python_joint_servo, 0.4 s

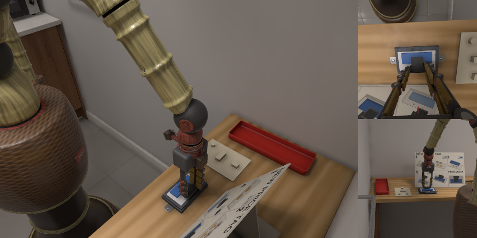R joints 11 30 32 86 0 32 24, 606 -108 51, 1 0 -100, 56 83 0, 41. Torso joints 267. Camera 648 -595 729, -11 76 -64, 99 13 -2
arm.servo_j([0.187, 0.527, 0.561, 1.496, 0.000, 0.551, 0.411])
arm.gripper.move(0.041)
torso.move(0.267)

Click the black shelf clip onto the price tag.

arm.servo_j([0.187, 0.553, 0.570, 1.484, 0.001, 0.528, 0.411])
arm.gripper.move(0.029)
torso.move(0.266)
